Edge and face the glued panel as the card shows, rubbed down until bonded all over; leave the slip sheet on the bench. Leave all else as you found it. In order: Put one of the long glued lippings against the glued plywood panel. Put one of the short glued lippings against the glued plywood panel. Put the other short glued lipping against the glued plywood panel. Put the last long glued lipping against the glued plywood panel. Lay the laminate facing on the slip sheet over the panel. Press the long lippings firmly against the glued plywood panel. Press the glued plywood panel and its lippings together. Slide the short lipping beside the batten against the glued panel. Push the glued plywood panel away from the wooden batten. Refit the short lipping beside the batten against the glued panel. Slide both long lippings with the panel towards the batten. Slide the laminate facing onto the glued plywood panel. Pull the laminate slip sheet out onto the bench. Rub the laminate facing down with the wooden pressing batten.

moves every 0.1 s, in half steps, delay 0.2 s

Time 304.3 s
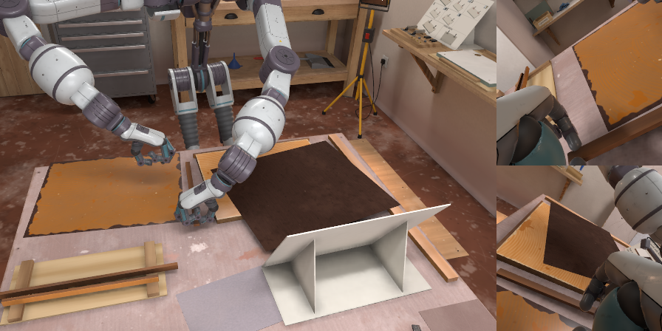C535 R426699535510599500599490505011t524536633i526581635m509554593e315595589 L463721487497600497597504525003t524460633i527428636m509444579e528638592

R382454499501510486500
R377452500500510484500e450492606
R375452499500510484500e457500607 Le502498499
R376452498501510486500e465504600
R381450498500510487500e475506586
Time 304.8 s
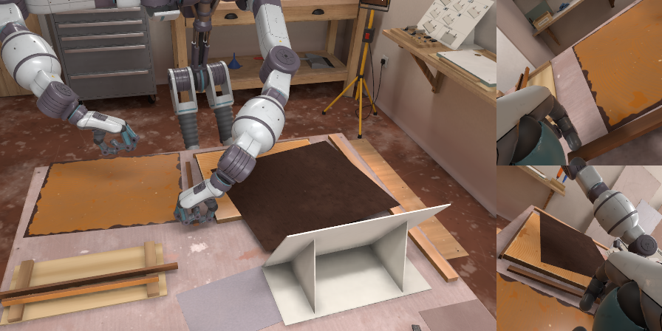C535 R393685534525597498597475495011t524536633i526581635m509554593e301593616 L463721487497600497597504525003t524460633i527428636m509444579e528639592

R390460502501508488500
R416468500502506490500
R446478497501504493500
R474492498
hold
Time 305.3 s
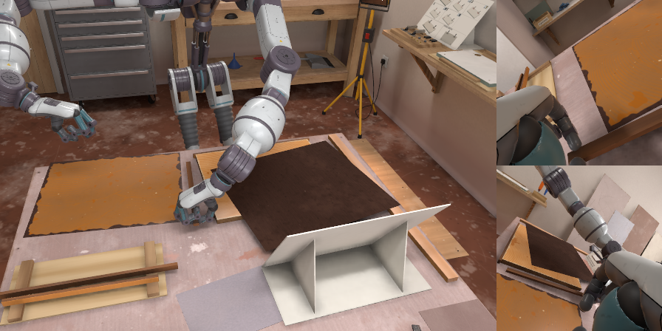C535 R371676534534594496593466489011t524536633i526581635m509554593e296593633 L463721487497600497597504525003t524460633i527428636m509444579e529638592

hold
hold
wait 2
R501498497
R504496495499500498500
R506496494496500497500
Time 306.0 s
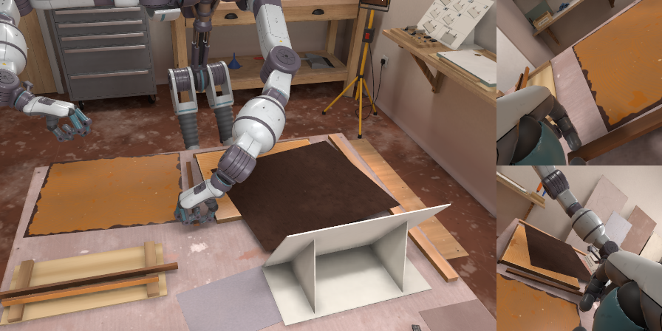C535 R370675533534594496593466490011t524536633i526581635m509554593e296593633 L463721487497600497597504525003t524460633i527428636m509444579e528638592

R507494492495500498500
R508492489495500498500e502494490 Lt503489496i502510494m500500499
R511490487494500497500e502490490
R515488485494500497500e502490490 L500500500
R514488484492500498500e502492487
